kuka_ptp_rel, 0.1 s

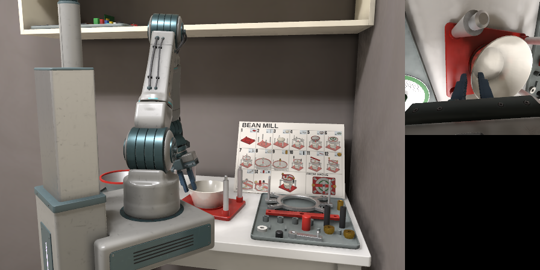R joints -47 30 6 130 -43 32 51, 343 242 72, 21 -25 -95, 61 -73 32, 21. Torso joints 488. Base. Camera -401 -861 495, 58 80 -17, 81 -59 0

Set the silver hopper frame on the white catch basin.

PTP_REL {A1 0.30, A2 -1.22, A3 0.85, A4 -0.10, A5 1.19, A6 1.28, A7 -0.98}
